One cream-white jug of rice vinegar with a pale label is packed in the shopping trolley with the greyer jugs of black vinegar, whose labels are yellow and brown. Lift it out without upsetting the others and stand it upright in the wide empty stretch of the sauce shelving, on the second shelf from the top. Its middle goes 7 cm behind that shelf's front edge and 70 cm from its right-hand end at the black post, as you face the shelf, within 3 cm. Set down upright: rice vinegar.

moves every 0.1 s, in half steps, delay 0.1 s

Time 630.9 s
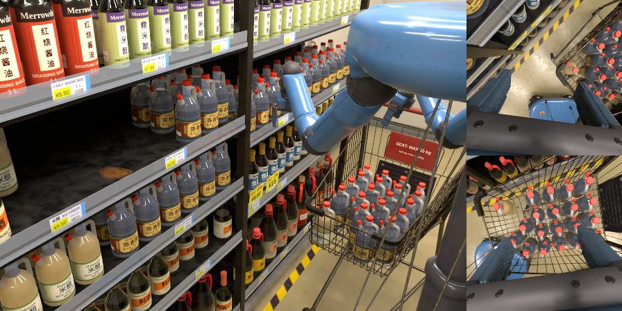C527 R666660642480595523568497573094e684636557 L558658624504597524600495502094e571635539

hold
R500504500 L500504500
R500516500e500516500 L500516500e500516500
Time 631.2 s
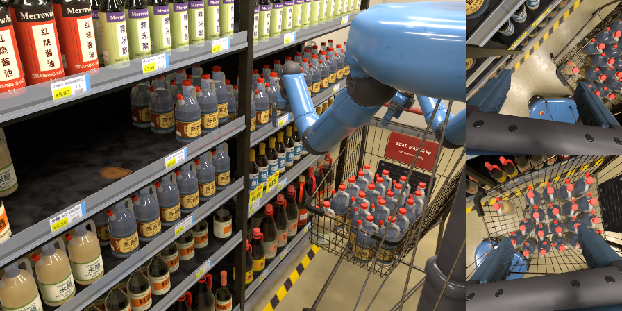C527 R666660643480595523568497573094e684636557 L558658624504597525600495502094e571635539

R501532498e500534500 L501532498e500534500
R500544500e501544498 L501544498e501544498
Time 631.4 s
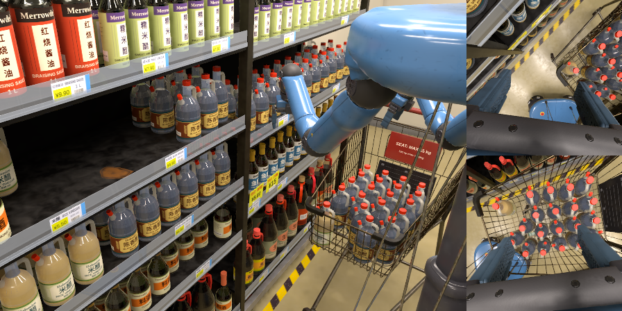C527 R666663642480595523568497573094e684638556 L558661624504597524600495502094e571636538

R499550502e499544497 L500552500e502544496
R500546500e499542497 L500546500e501542498
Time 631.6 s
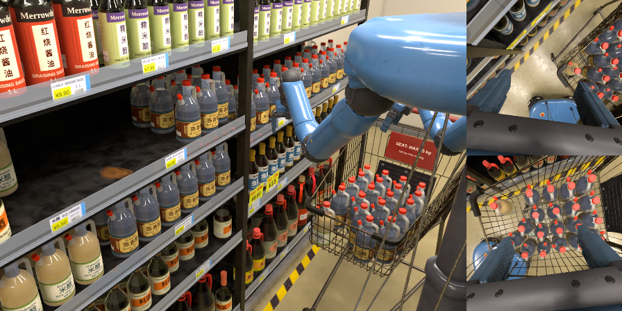C527 R666668643480595523568497573094e684643556 L558666624504597525600495502094e571641538

R501538498e500540500 L500538500e500538500
R501536498e500540500 L500536500e499538502
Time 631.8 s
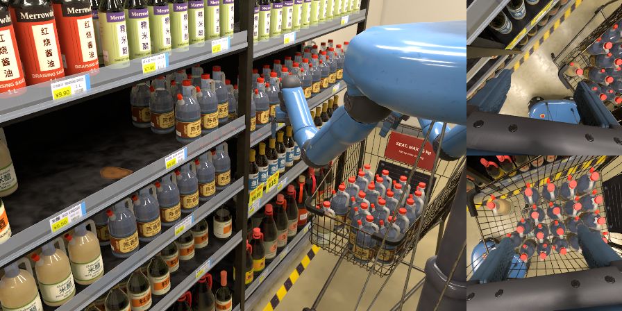C527 R666673643480595522568497573094e684647556 L558671624504597524600495502094e571646538

R501538498e500540500 L501538498e500540500
R500538500e500540500 L501536498e500540500
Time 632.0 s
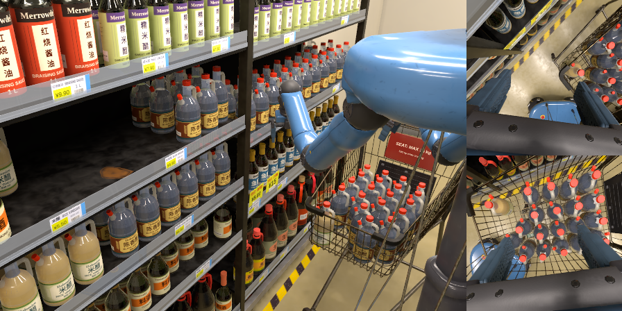C527 R666678642480595523568497573094e684652556 L558676624504597524600495502094e571650538

R500536500e499540502 L500536500e499540502
R500528500e500538504 L500530500e500538504
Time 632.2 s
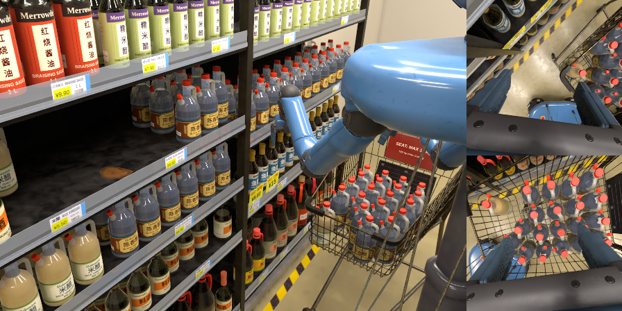C527 R666682642480595523568497573094e684656556 L558680624504597525600495502094e571655538

R500514500e500522504 L500514500e498522504
hold
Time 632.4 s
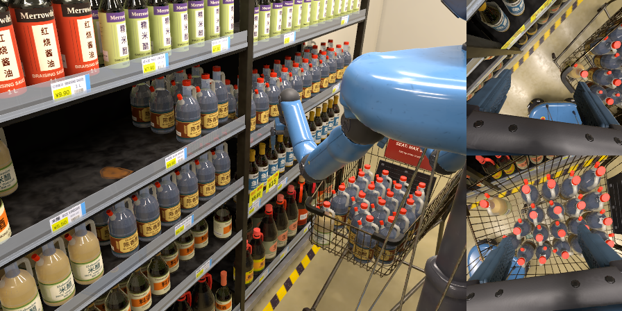C527 R666685643480595522568497573094e684661556 L558683624504597524600495502094e571659538

hold
R499500497
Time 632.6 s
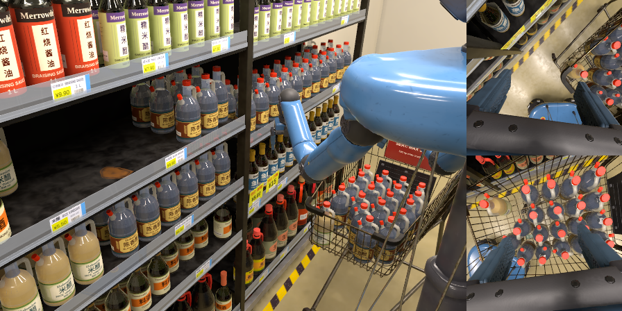C527 R666685643480595523568497573094e684661557 L558683624504597525600495502094e571660539

hold
hold
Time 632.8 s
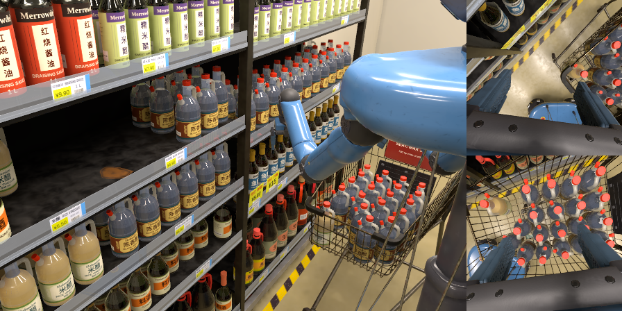C527 R666685642480595523568497573094e684661557 L558683624504597525600495502094e571660539

R490510497502500501500
R475524491503498504500
